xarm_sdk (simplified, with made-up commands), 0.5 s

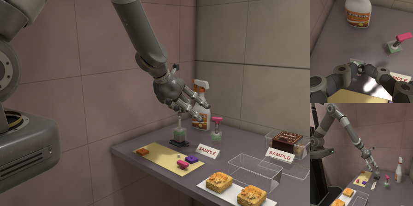R 734 -40 166, 63 -4 -78, -6 -100 0, 9, tips 0 -18 175, 30 107 171, 0 14 178, -30 101 174. Camera -133 -489 454, 81 53 -26, 54 -84 -2
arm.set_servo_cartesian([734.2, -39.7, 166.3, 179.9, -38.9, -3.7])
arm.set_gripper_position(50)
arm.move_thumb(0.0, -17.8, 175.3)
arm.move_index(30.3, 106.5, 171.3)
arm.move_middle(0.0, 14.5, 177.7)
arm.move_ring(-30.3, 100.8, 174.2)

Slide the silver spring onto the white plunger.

arm.set_servo_cartesian([756.0, -27.8, 178.1, 179.9, -38.9, -2.2])
arm.set_gripper_position(0)
arm.move_thumb(0.0, -9.6, 172.6)
arm.move_index(30.3, 108.2, 170.5)
arm.move_middle(0.0, 0.5, 171.8)
arm.move_ring(-30.3, 100.6, 174.3)
